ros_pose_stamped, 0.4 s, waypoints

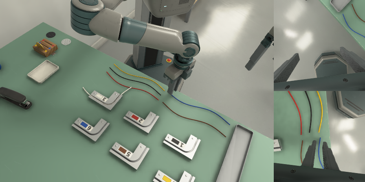R 565 -211 41, 0 0 -100, -37 93 0, 20. L 653 105 203, 0 0 -100, 0 -100 0, 128. Camera 970 -565 729, -53 24 -81, 34 94 5
right_pose: {position: {x: 0.5652, y: -0.2108, z: 0.0408}, orientation: {x: -0.188, y: 0.982, z: 0.001, w: 0.000}}
right_gripper: {position: 0.0199}
left_pose: {position: {x: 0.6525, y: 0.1048, z: 0.2034}, orientation: {x: -1.000, y: 0.000, z: 0.001, w: 0.001}}
left_gripper: {position: 0.1280}

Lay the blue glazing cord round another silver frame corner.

right_pose: {position: {x: 0.5644, y: -0.2117, z: 0.0109}, orientation: {x: -0.182, y: 0.983, z: 0.000, w: -0.004}}
left_pose: {position: {x: 0.6526, y: 0.1046, z: 0.2034}, orientation: {x: -1.000, y: 0.000, z: 0.001, w: 0.001}}
